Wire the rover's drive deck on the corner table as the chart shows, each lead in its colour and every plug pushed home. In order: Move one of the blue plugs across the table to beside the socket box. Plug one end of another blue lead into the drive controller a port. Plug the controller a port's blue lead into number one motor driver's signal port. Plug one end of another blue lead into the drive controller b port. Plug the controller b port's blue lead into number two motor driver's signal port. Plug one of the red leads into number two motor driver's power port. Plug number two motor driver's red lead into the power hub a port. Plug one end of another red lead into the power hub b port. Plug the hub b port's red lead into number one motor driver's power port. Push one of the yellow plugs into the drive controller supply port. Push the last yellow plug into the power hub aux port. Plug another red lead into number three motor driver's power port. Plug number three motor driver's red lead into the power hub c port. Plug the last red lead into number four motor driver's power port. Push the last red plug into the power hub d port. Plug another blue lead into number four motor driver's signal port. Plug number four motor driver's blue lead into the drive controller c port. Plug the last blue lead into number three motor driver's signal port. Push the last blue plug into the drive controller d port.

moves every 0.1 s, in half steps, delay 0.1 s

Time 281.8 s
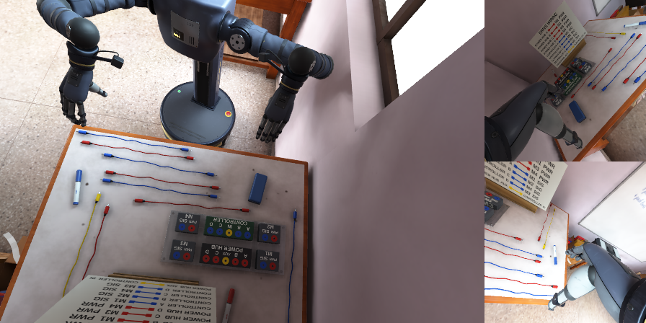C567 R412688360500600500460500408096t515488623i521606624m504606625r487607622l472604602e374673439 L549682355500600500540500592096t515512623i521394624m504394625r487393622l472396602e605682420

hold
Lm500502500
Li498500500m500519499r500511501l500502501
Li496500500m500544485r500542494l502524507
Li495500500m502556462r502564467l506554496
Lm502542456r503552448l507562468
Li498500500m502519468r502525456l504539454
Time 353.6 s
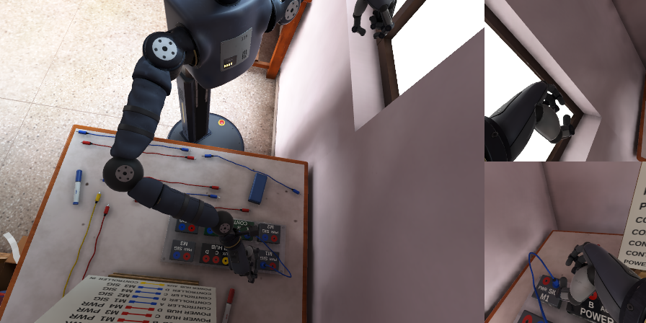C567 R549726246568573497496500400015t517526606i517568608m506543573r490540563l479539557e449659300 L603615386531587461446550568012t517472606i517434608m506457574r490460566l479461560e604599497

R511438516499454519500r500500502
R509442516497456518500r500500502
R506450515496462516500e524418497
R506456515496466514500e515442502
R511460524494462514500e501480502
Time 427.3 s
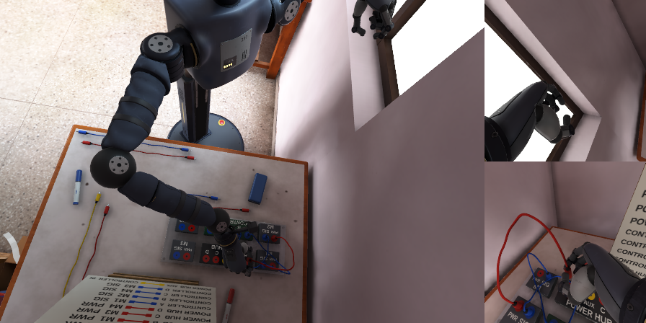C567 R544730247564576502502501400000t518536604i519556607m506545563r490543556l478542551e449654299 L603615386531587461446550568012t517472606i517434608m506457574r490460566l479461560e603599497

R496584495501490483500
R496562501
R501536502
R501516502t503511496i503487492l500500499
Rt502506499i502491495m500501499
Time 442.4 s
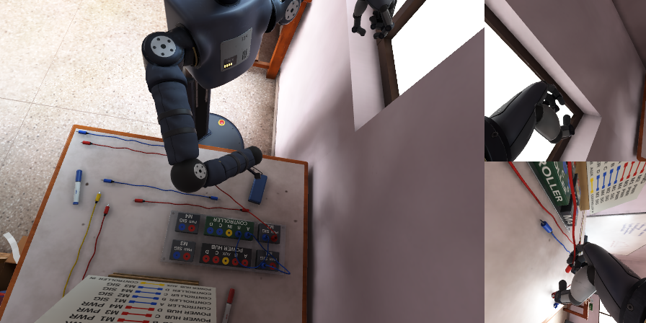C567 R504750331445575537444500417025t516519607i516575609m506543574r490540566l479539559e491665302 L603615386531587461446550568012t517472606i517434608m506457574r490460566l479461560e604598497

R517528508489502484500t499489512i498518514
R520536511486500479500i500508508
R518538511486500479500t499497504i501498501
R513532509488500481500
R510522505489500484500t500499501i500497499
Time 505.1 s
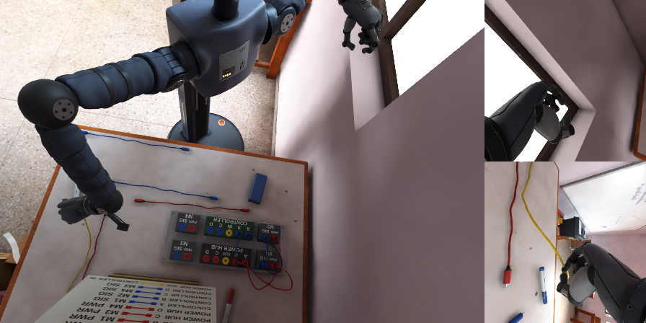C567 R398726289459581542429500430003t519533607i518558608m506545563r490542556l478542551e425616324 L603628386531587461446550568012t517472606i517434608m506457574r490460566l479461560e604611497

R492392438488454487500
R492392436490454486500e478440590
R489396432491454484500e446472599
R487400427491454484500e431500593
R485406421493454483500e442514565
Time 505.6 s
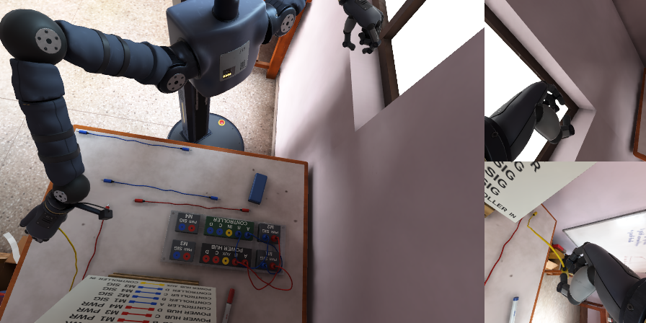C567 R395698270459590516464500407003t519533607i518558608m506545563r490543556l478542551e418603347 L604628386531587461446550568012t517472606i517434608m506457574r490460566l479461560e604611497

R486412415495454483500e453524539
R488414410497458482500e448546515
R490412409497460482500
R491410411499462482500
R498412421500464479500
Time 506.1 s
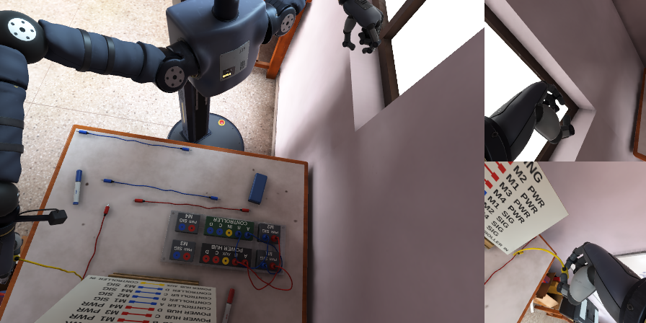C567 R393674246472596500501500400003t519533607i518558607m506545563r490543556l478542551e404617349 L603628386531587461446550568012t517472606i517434608m506457574r490460566l479461560e604611497

R525432470503462474500t501518488
R555456526504462472500
R572478569503466476500t500517489i503485492e472508554 L503500503
R575496595505472480500i503485491e472498575
R576510603505476482500t501518488i504484490e472500581
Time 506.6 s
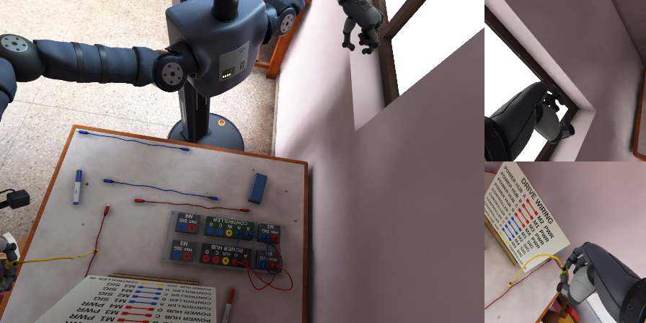C567 R407664253495600498532499405003t518534607i519558608m506545563r490543556l478542551e398625354 L604628386531587461446550568012t517472606i517434608m506457574r490460566l479461560e604611497

R577518600508478483500i503484490e476506574
R579524594510478483500e480510566
R583526591511476482500e485514554
R593530577511474482500e488518531
R603538560514474483500e491522505
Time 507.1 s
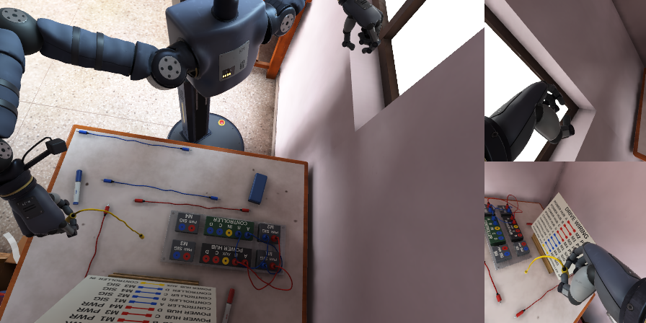C567 R427669275509600504550499413003t517534607i519558608m506545563r490543556l478542551e393627369 L603628386531587461446550568012t517472606i517434608m506457574r490460566l479461560e604611497

R609548533514476483500e494524473
R612556511514478483500e501524446
R613558496514480483500t502517489i503485490
R612558490514484485500t502515491i502486492
R613556488513490486500t502512493i502489494r500501499
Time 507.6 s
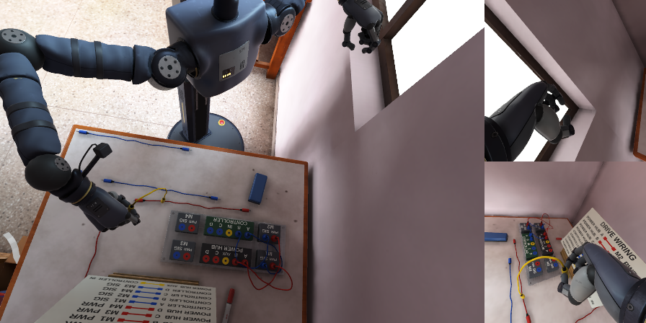C567 R460683280522595520568500426003t517534607i519558608m506545563r490543556l478542551e393635356 L603628386531587461446550568012t517472606i517434608m506457574r490460566l479461560e604611497

R611558488511494486500t502513492i502488493
R611558488511498486500t502515490i500486491r500501500
R609560489513500486500t503517489i502484490
R609560487513500486500t503517489i501484489
R607562488511500486500
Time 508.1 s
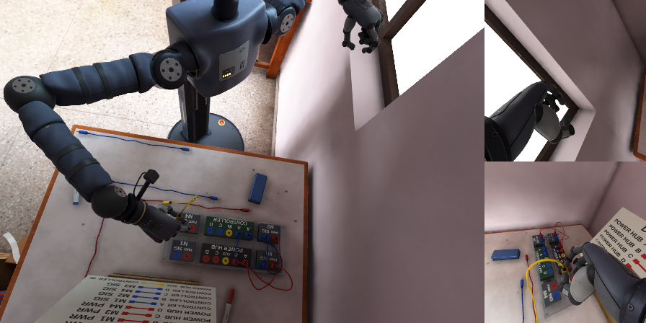C567 R490699278532589532570500429002t517534606i519559609m506545563r490543556l478542551e400648334 L603628386531587461446550568012t517472606i517434608m506457574r490460566l479461560e604611497

R607562488511502486500
R607564488513502486500
R605568488513502486500
R599576490513502486500
R583588491513502486500
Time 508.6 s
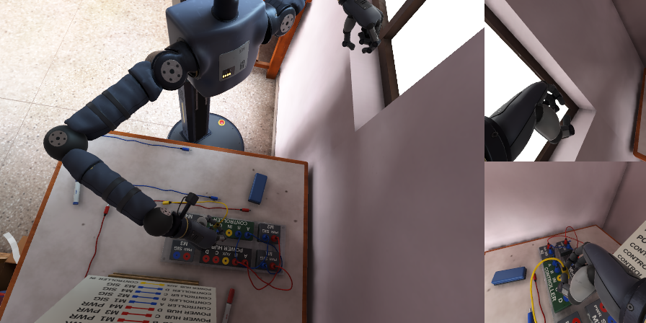C567 R519717275543580542570500428003t518534606i518558608m506545563r490543556l478542551e415671317 L603628386531587461446550568012t517472606i517434608m506457574r490460566l479461560e604611497

R562600492513500486500
R536602496509500489500
R514592498506502492500
R502568499503502495500
R498546501
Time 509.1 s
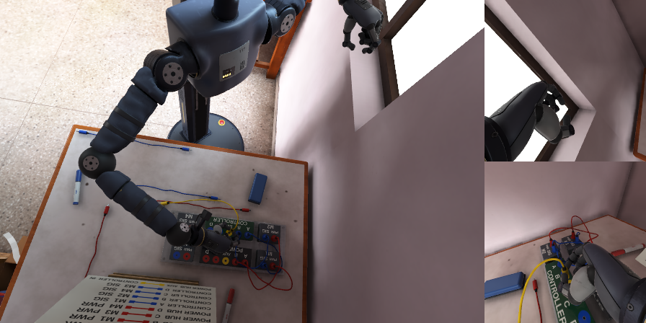C567 R528740274550571549570500428003t518534606i518558608m506545563r490543556l478542551e425688315 L603628386531587461446550568012t517472606i517434608m506457574r490460566l479461560e604611497

R500524500t502516489i503484490
R500510500t502512492i503488493m500501499r500500499l500500499
Rt501508495i501492496
hold
hold
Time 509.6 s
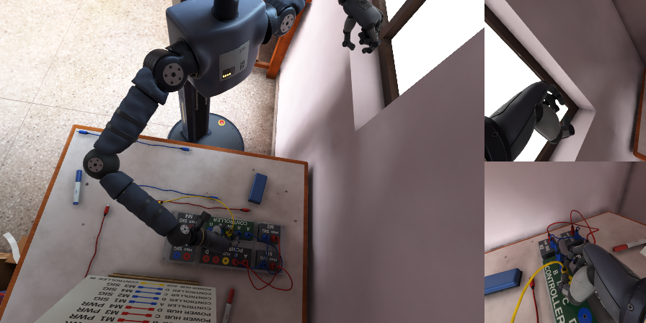C567 R528743274550572548570500428003t517534606i519558608m506546562r490543555l478542550e426690315 L604628386531587461446550568012t517472606i517434608m506457574r490460566l479461560e604611497

Rm500500501
hold
hold
hold
hold
